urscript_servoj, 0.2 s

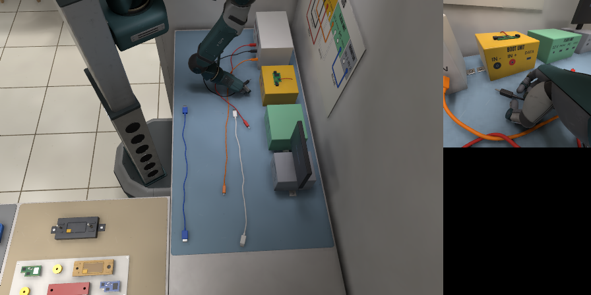R joints 38 89 121 -81 53, 375 -200 -2, 60 14 -79, 22 -98 -1, 9, tips 18 30 107, 18 66 108, 6 43 73. Torso joints 847. Base. Camera -171 -873 1076, 26 39 -88, 85 -53 1
servoj([0.6626, 1.5525, 2.1096, -1.4058, 0.9175])
rq_move(230)
set_thumb([0.018, 0.030, 0.107])
set_index([0.018, 0.066, 0.108])
set_middle([0.006, 0.043, 0.073])
set_torso([0.847])
set_base([0.000, 0.000, 0.0000])

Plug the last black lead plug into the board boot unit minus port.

servoj([0.6624, 1.5530, 2.1095, -1.4061, 0.9187])
rq_move(222)
set_thumb([0.018, 0.027, 0.106])
set_index([0.017, 0.065, 0.107])
set_middle([0.006, 0.043, 0.074])
set_base([0.000, 0.000, 0.0001])
